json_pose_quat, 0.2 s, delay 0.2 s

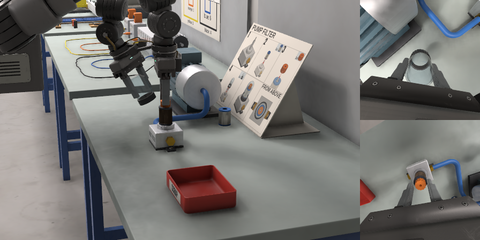R 454 -100 135, 0 0 -100, 9 100 0, 35. L 432 165 92, 43 -11 -90, -70 -66 -25, 57. Base. Camera 138 -1658 596, 21 93 -31, 97 -23 -1
{"right": {"position": [0.454, -0.100, 0.135], "rotation": [0.002, -0.047, -0.999, -0.001], "gripper": 0.035}, "left": {"position": [0.432, 0.165, 0.092], "rotation": [0.040, -0.884, 0.407, -0.225], "gripper": 0.057}, "base": [0.000, 0.000, 0.000]}

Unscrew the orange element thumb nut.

{"right": {"position": [0.455, -0.100, 0.134], "rotation": [0.002, -0.396, -0.918, -0.001]}, "left": {"position": [0.433, 0.165, 0.092], "gripper": 0.048}}
